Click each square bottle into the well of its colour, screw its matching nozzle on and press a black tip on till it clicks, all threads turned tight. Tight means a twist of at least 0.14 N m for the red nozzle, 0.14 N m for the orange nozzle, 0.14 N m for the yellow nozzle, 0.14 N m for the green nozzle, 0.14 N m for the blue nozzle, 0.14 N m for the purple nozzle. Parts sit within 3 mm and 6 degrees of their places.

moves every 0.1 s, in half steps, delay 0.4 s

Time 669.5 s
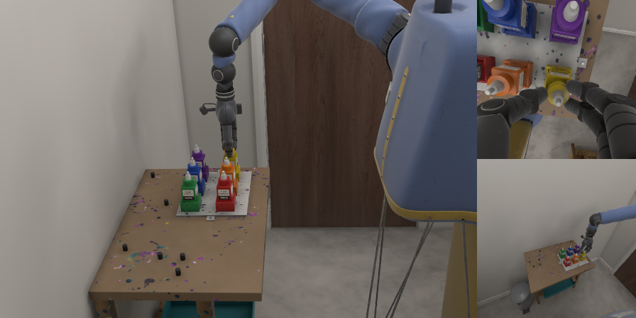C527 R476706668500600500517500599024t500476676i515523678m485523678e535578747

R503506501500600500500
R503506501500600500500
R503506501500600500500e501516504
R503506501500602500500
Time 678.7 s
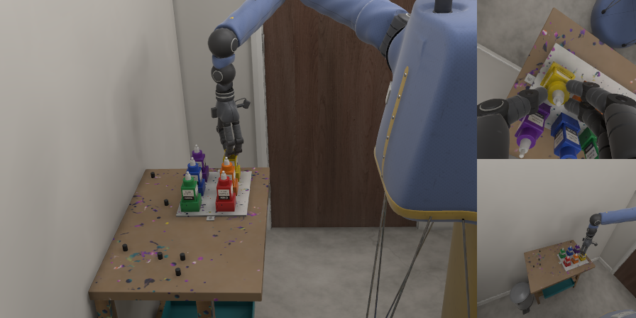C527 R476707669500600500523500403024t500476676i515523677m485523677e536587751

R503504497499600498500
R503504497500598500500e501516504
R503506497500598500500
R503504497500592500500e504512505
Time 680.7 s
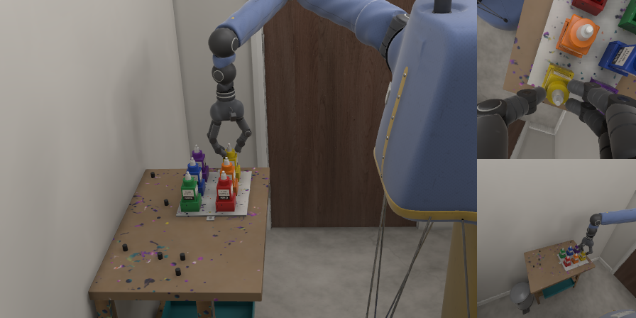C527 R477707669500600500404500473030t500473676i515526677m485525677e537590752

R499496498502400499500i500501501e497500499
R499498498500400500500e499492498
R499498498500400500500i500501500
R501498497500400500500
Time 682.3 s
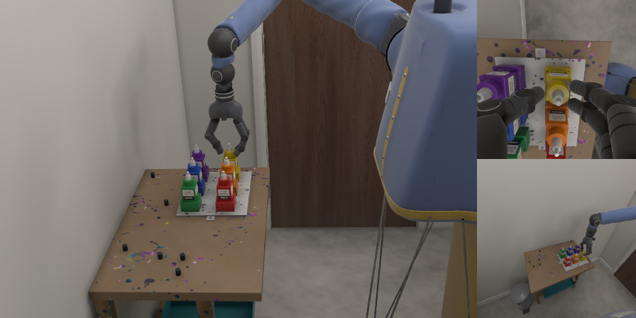C527 R476707668500600500600500507035t500470677i515528678m485528678e535582749

R503498495500400500500
R503496497501400502500
R506496498500402500500e505494503
R506496498500408500500
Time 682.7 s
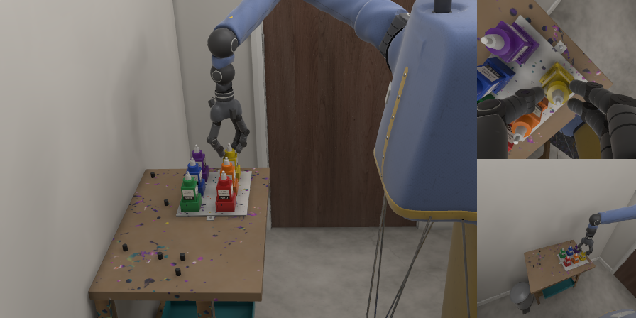C527 R476707668500600500570500572035t500470677i515528678m485528678e535580748

R503496497500418500500e502494499
R504498499500446500500
hold
hold
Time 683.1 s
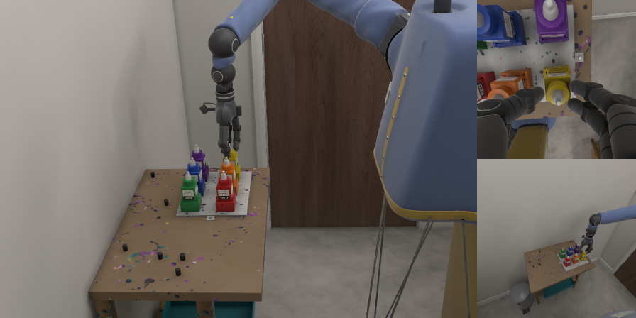C527 R476706668500600500506500600035t500470677i515528678m485528678e535578747

hold
Rt500506500i500495500m500495500
hold
Rt500506500i500495500m500495500
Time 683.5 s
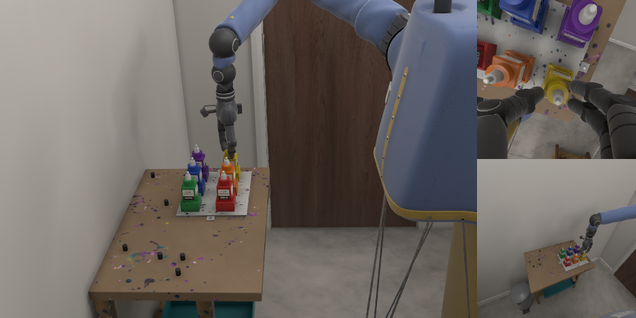C527 R477707668500600500482500598035t500470677i515528678m485528678e535578747

Rt500501500i500495500m500495500
R501498497t500504498i500497499m500497499
Rt500511496i500493497m500493497
Rt500517494i500489496m500489496
Rt500518494i500488496m500488496
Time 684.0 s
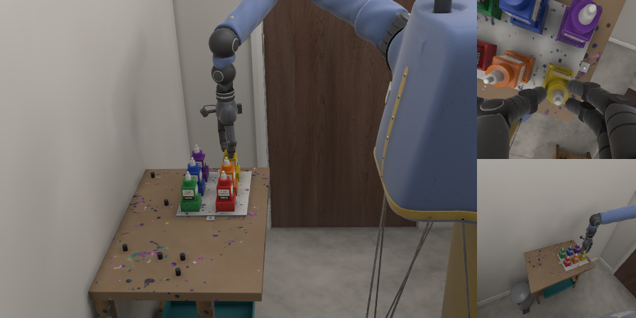C527 R476707668500600500483500599027t500474677i515524678m485523678e535578747

R501498497500512500500i500488496
R501502497500536500500t500517494m500488496
R500504500500562500500e501512504
R500506500500584500500
R500506500500596500500e502516506
R500506500500598500500
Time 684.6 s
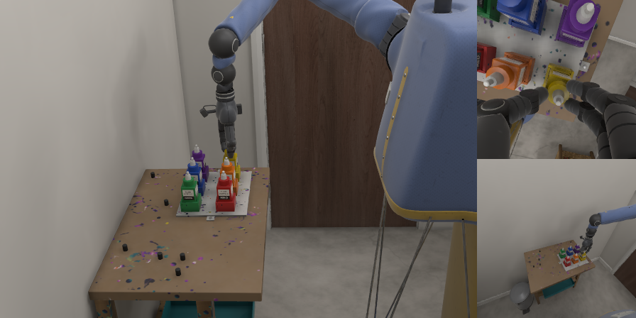C527 R476707668500600500494500600024t500476676i515523678m485523678e535578748

R500506500500598500500
R502506499502600499500e500518506
R503506501502600499500
R503506501500600500500e504512505
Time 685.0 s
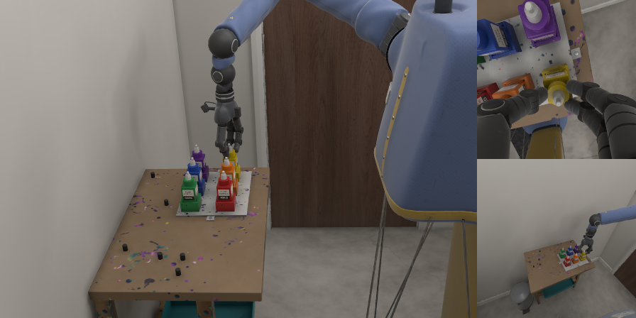C527 R476707668500600500548500588024t500476677i515523677m485523678e535580748

R503506501500598500500
R503506501500598500500
R503506501502600499500e499518504
R504506501502600499500
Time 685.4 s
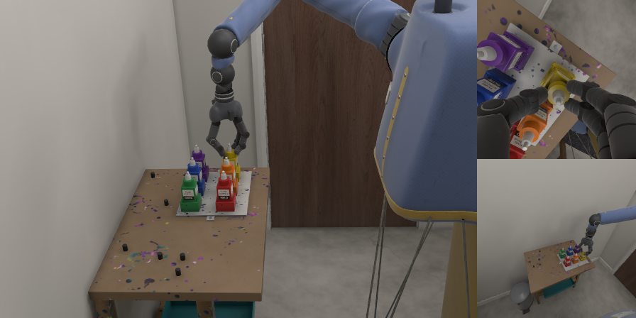C527 R476707668500600500597500526024t500476676i515523677m485523677e535582749

R504506501500598500500e504514505
R504506501500598500500
R506506500500600500500
R506506498500600500500e504516507
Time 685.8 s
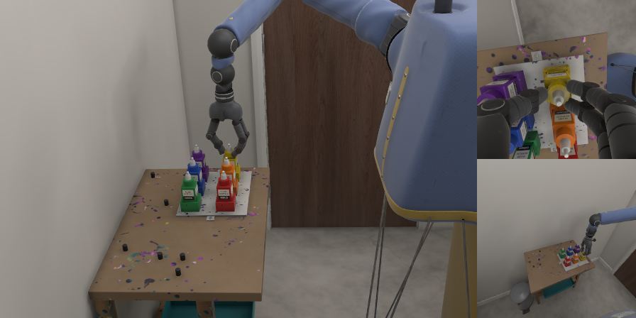C527 R476707669500600500590500456024t500476676i515523677m485523677e535585750

R506506498500600500500
R506506498499598498500e501512502
R506506498499598498500
R505506496500594500500
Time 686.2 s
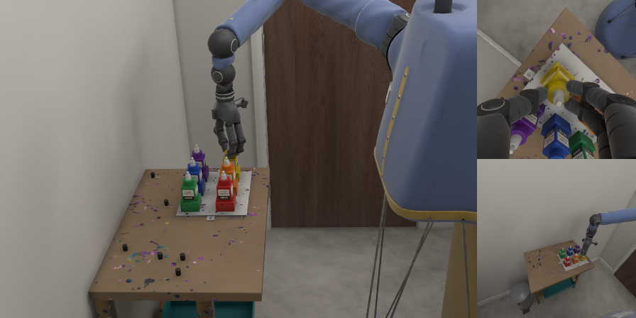C527 R476708669500600500539500408024t500476676i515523677m485523677e536587751

R505506496500586500500e501514502
R503506497500572500500
R503506497500560500500
R503506497500548500500
